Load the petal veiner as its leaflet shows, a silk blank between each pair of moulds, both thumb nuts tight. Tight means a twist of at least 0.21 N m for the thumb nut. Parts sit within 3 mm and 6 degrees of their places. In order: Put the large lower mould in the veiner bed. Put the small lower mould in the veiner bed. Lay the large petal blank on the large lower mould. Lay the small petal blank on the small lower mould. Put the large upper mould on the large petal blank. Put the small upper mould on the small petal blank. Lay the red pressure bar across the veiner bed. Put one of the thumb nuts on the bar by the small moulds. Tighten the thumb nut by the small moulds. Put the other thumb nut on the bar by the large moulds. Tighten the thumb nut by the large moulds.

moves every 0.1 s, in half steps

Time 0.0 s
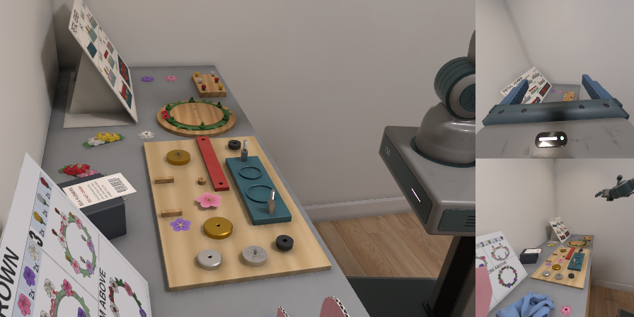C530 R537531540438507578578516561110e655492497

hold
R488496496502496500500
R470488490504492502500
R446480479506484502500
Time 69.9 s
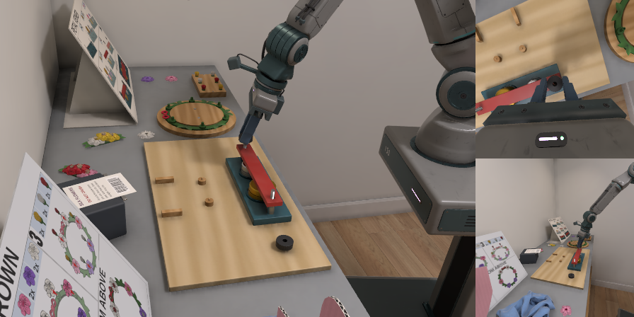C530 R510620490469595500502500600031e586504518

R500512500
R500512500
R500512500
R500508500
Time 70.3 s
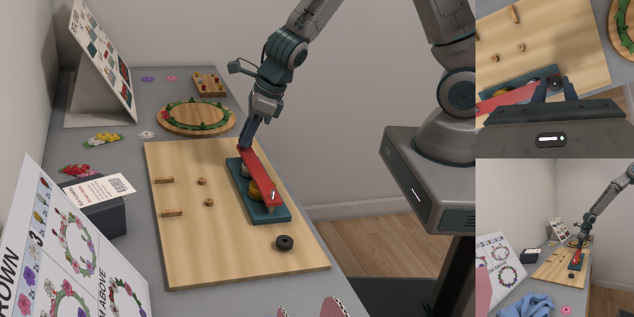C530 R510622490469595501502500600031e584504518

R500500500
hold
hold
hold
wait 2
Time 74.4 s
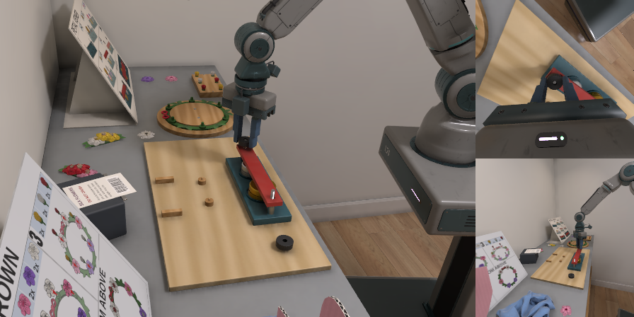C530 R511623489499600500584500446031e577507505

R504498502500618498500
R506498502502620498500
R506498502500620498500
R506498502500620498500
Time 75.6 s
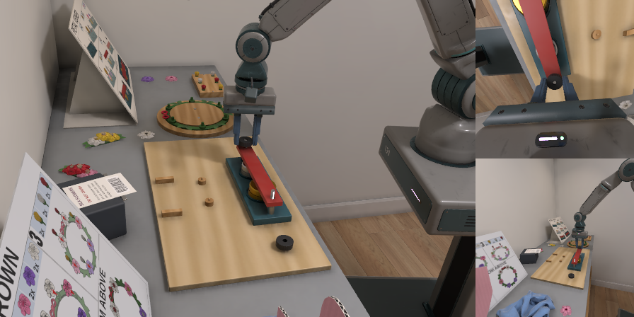C530 R511623490500600500400500504031e579508483

R502496498500620500500
R502496498500620500500
R502496500500618500500
R502496500500618500500
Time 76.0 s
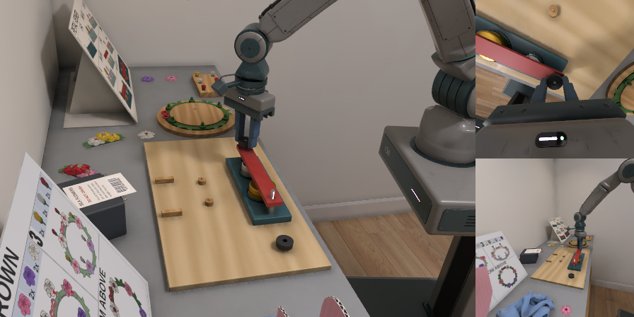C530 R512624490500600500436500577031e579510476

R500496500500618502500
R500496500500618500500
R500496500500590500500
R500496500500546500500
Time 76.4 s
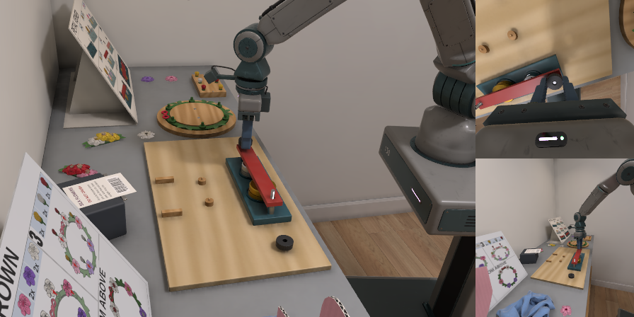C530 R512624490500600500508500600031e579513468

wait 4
R500494502
R500492502
hold
hold
R502500500
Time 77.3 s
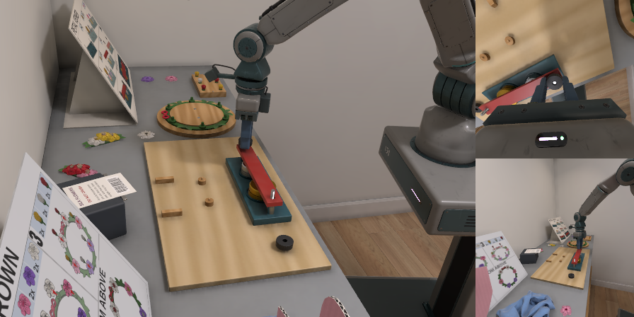C530 R512624490500600500513500599031e579513467

hold
hold
hold
R500500500500500500512
hold
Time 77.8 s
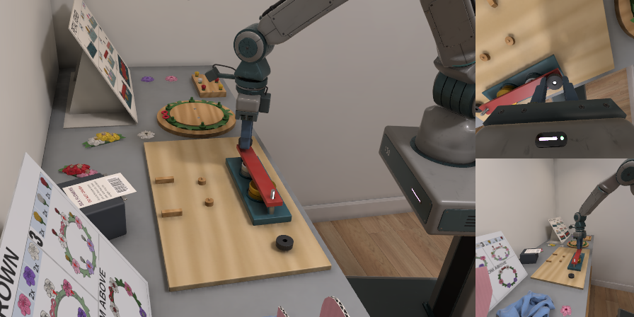C530 R512624490500600500513500599031e579513467

hold
hold
R502498500500494500500
R500496502500458500500
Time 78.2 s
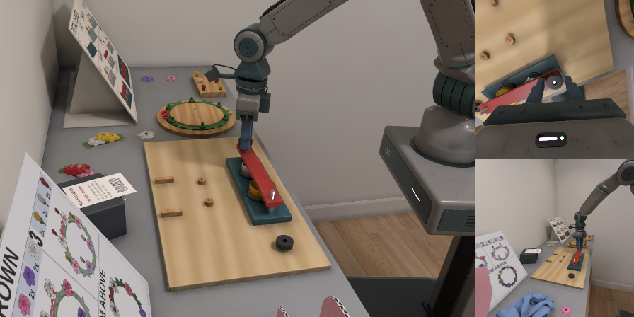C530 R512623490500600500509500600043e579513468

R500494502500414500500
R500494502500388500500
R500496500500382500500
R500498500500382500500
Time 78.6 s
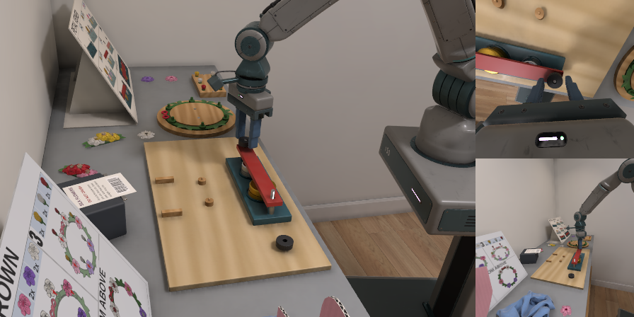C530 R512623490500600500438500578043e579510474

R500500500500382500500
R500500500500380500500
R500500500500380500500
R500500500500382500500
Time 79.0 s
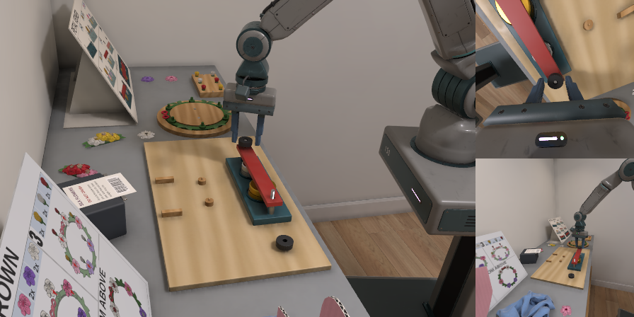C530 R512623490500600500400500506043e579508482

R500500500500382498500
R500498500500382498500
R500498500498380500500
R500500502498380500500
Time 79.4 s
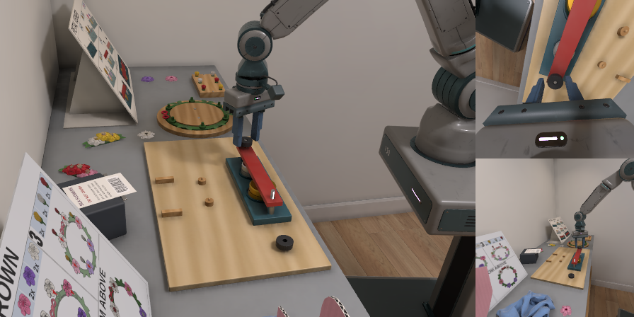C530 R512622490500600500422500438043e579507489

R500500502500382500500
R500500500500382500500
R500500498500382500500
R500500500500382498500
